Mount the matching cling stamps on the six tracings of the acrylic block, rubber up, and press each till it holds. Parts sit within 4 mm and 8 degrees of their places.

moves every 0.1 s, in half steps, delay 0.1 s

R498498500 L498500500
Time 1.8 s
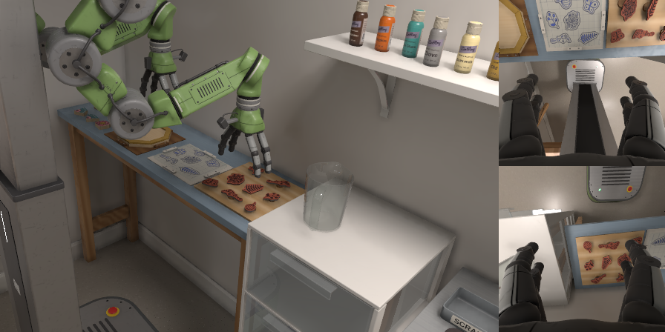C529 R510643529500600500433500574126t518426647i518574647m482574647r482426647e443602499 L447626584500600500567500426126t518574647i518426647m482426647r482574647e375589572

hold
R498500498
hold
hold
L498498498
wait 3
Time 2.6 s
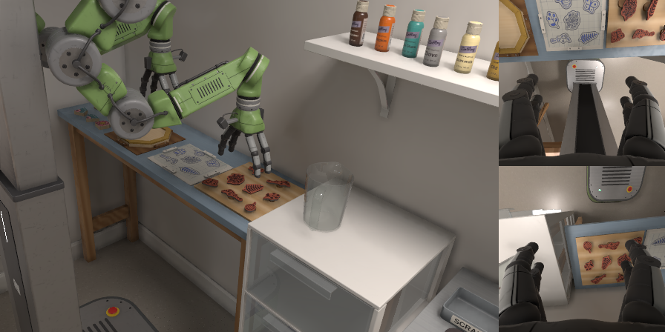C529 R510643529500600500433500574126t518426647i518574647m482574647r482426647e443602499 L446626584500600500567500426126t518574647i518426647m482426647r482574647e375589572

hold
hold
Re504512501 Le500498500
hold
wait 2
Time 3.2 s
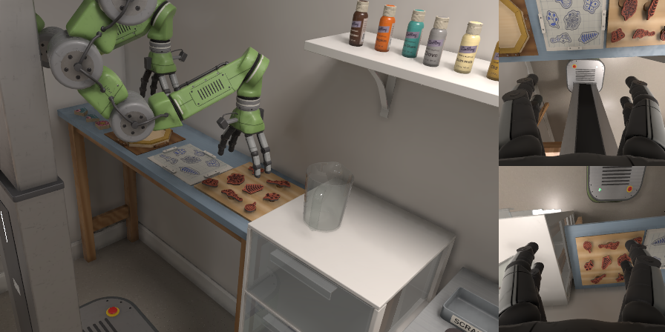C529 R510643529500600500433500574126t518426647i518574647m482574647r482426647e444604499 L446626584500600500567500426126t518574647i518426647m482426647r482574647e375589572

hold
B499500502
B497502510
B492505523
B487507538
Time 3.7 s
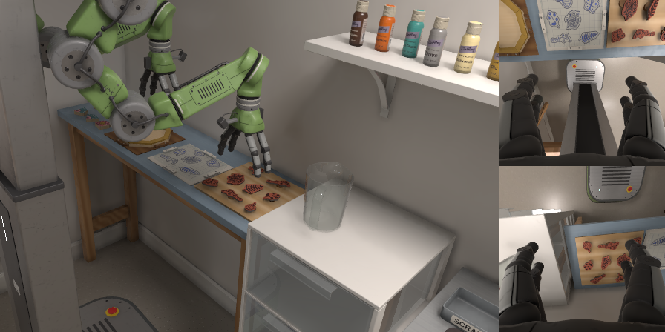C529 R510643530500600500432500574126t518426647i518574647m482574647r482426647e443604499 L446626584500600500568500426126t518574647i518426647m482426647r482574647e374589572

B482509552
B478511562
B476512569
B474512573
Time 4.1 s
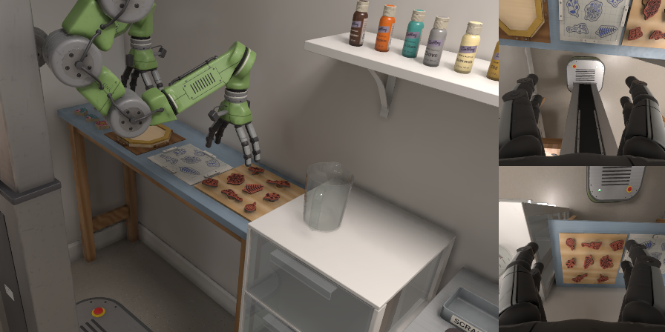C529 R500643544500600500423500563126t518426647i518574647m482574647r482426647e438604504 L429626588500600500577500437126t518574647i518426647m482426647r482574647e359589566

B474512574
B476512571
B479511564
R502500500 B481510555
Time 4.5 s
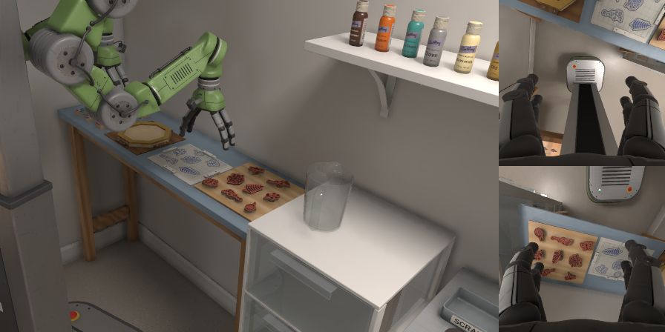C529 R481642562500600500411500545126t518426647i518574647m482574647r482426647e430604510 L401626590500600500589500455126t518574647i518426647m482426647r482574647e339589553

B485508543
B490505530
B495502515
hold
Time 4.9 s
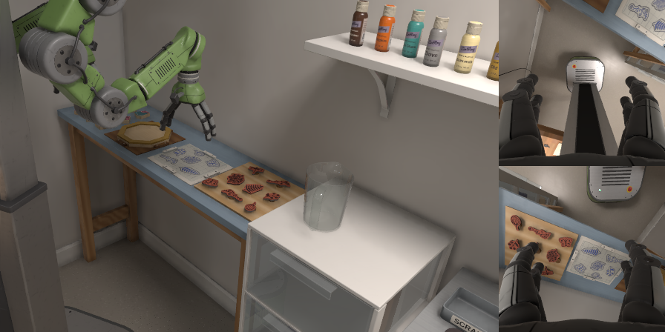C529 R467642571500600500406500533126t518426647i518574647m482574647r482426647e424604513 L385626588500600500594500467126t518574647i518426647m482426647r482574647e329589543

hold
hold
hold
hold
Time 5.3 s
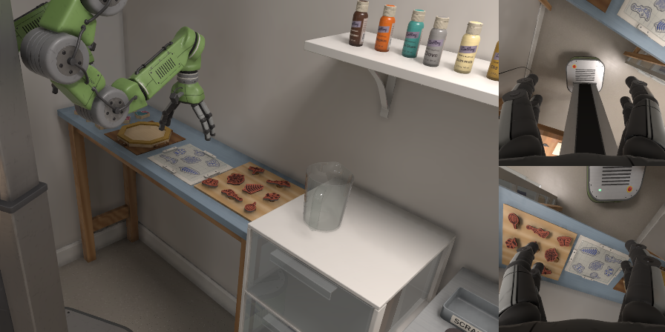C529 R468643572500600500405500532126t518426647i518574647m482574647r482426647e424604513 L385626588500600500595500468126t518574647i518426647m482426647r482574647e328589543

hold
hold
hold
hold
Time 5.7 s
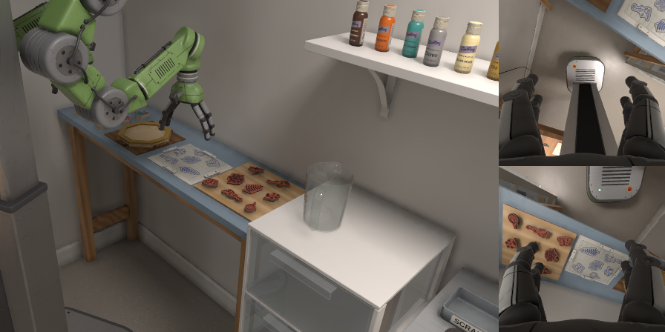C529 R467642572500600500405500532126t518426647i518574647m482574647r482426647e424604513 L385626588500600500595500468126t518574647i518426647m482426647r482574647e328589543

R526500524500516500500t500501500i500499500m500499500r500501500
R552502547500536500500t500507500i500494500m500494500r500506500
R567504554500560500500t500512500i500488500m500488500r500512500
R571506550500578500500t500511500i500489500m500489500r500511500
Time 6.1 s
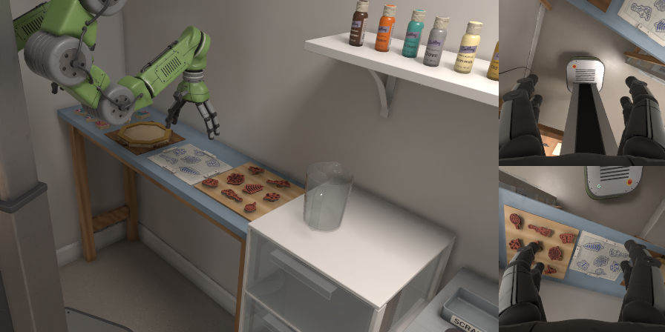C529 R472643576500600500410500543126t518429647i518571647m482571647r482429647e428603518 L385626588500600500595500468126t518574647i518426647m482426647r482574647e328589543

R565506538502588498500t500508499i500490499m500490499r500510499
R555504526502592498500t500506500i500489500m500489500r500511500
R542504512502592498500t500505500i500489500m500489500r500511500
R533504501502590498500t500506500i500488500m500488500r500512500
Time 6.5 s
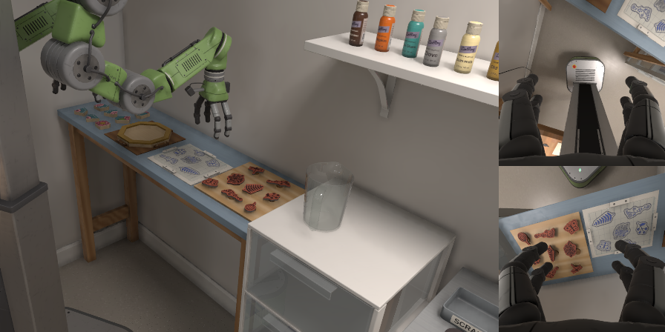C529 R485645585499600499444500583101t518441647i518558647m482558647r482442647e438600529 L385626588500600500595500468126t518574647i518426647m482426647r482574647e328589543

R523504490502588498500t500507500i500489497m500489497r500511497
R513506482500582500500t500508500i500488492m500488492r500511492
R502506473500566500500t500508500i500487486m500487486r500513486
R493502469502548498500t500509496i500490487m500490487r500511487
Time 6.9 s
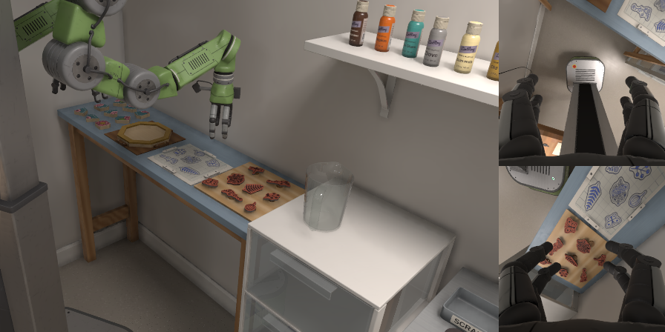C529 R492646584499600500514501599075t518450647i518541644m482541644r482459644e440597529 L385626588500600500595500468126t518574647i518426647m482426647r482574647e328589543

R485500470500530498500t500509492i500497493m500497493r500503493e478490475 Le500502500
R484498476500514500500t500509489i500498497m500498497r500502497
R490498485t500510489i500501500m500501500r500499500
R495500495t500510497i500492497m500492497r500508497
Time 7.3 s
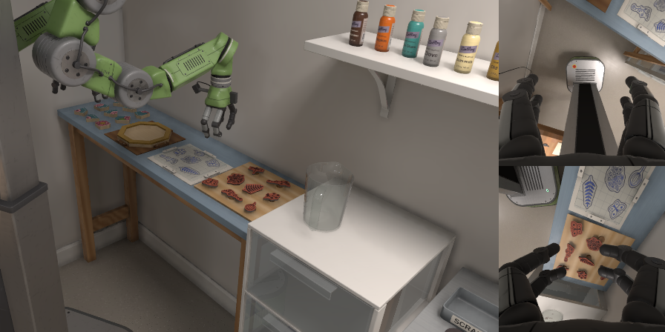C529 R490646578500600500538500592054t518462639i518532632m482532632r482468632e436595525 L385626588500600500595500468126t518574647i518426647m482426647r482574647e328589543

Rt500497502i500499499m500499499r500501499
Rt500499499
Rt500502497i500497499m500497499r500503499
Rt500509496i500488496m500488496r500512496
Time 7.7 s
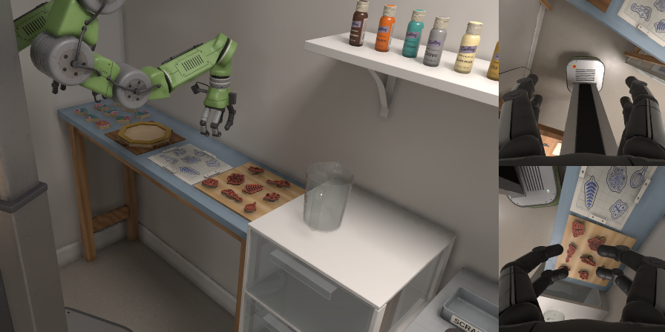C529 R490647578500600500538500592047t518466636i518529630m482529630r482471630e436595524 L385626588500600500595500468126t518574647i518426647m482426647r482574647e328589543

Rt500501497i500502501m500502501r500498501
hold
hold
hold
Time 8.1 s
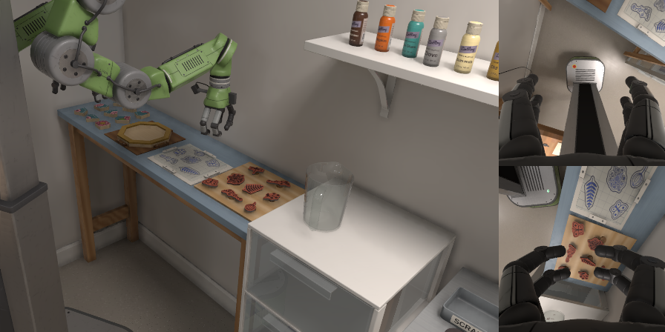C529 R490647578500600500538500592041t518470631i518527630m482527630r482473630e436595524 L385626588500600500595500468126t518574647i518426647m482426647r482574647e328589543

R497498496i500501500m500501500r500499500
hold
hold
hold
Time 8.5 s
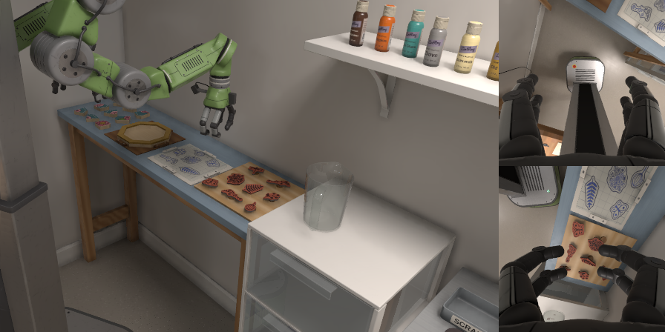C529 R489647578500600500538500592046t518469631i518530631m482530631r482470631e435595524 L385626588500600500595500468126t518574647i518426647m482426647r482574647e328589543

R498502498e500504500 L498502498e500502500
R498512498e500514500 L498512498e500512500
R498526498e500524500 L498528498e500526500
R500538498e500532498 L500538498e500536500
R500540498e500536500 L500540498e500538500
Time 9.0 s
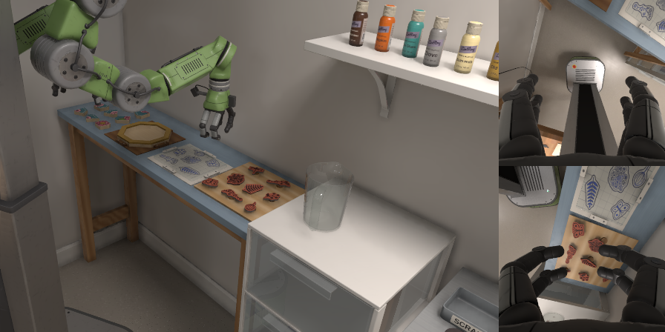C529 R489650577500600500538500592046t518469631i518530631m482530631r482470631e435598524 L385629588500600500595500468126t518574647i518426647m482426647r482574647e328592543

R498538498e500538500 L498538498e500538500
R498536500e500538500 L498536498e500538500
R498536498e500538500 L498536498e500538500
R498534498e500538500 L498536498e500536500
